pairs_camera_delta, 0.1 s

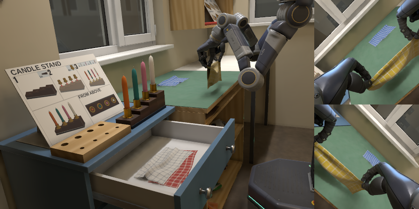R 353 -259 1492, 8 95 29, -94 -3 35, 0, tips 16 40 125, 26 53 126, 9 52 125, -10 43 56, -22 42 51. L 254 -201 1321, 8 96 28, 79 12 -61, 0, tips 15 -35 124, 20 -50 125, 6 -47 125, -10 -43 56, -22 -42 51. Base. Camera 1121, -8 -95 -29

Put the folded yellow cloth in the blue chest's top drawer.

R: position x=-1 y=+1 z=+0 rotation rx=+0.1 ry=+0.0 rz=-0.1 thumb thumb_x=+2 thumb_y=+32 thumb_z=-16 index index_x=-6 index_y=-15 index_z=-7 middle middle_x=-5 middle_y=-15 middle_z=-9 ring ring_x=+0 ring_y=+0 ring_z=+0 little little_x=+0 little_y=+0 little_z=+0 | L: position x=-1 y=+1 z=-1 rotation rx=+0.0 ry=+0.0 rz=-0.1 thumb thumb_x=+4 thumb_y=-32 thumb_z=-15 index index_x=+0 index_y=+15 index_z=-7 middle middle_x=-2 middle_y=+15 middle_z=-10 ring ring_x=+0 ring_y=+0 ring_z=+0 little little_x=+0 little_y=+0 little_z=+0 | base forward=-5 left=+52 turn_left=-0.1
